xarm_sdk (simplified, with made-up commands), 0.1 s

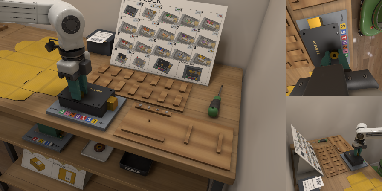R 624 111 927, 0 -2 -100, -100 -7 0, 26. Base. Camera 155 -299 1368, 74 31 -60, 41 -91 4
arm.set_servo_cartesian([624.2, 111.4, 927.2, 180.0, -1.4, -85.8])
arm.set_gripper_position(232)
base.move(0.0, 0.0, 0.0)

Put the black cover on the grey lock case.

arm.set_servo_cartesian([624.1, 111.2, 923.9, 180.6, -2.4, -85.9])
arm.set_gripper_position(0)
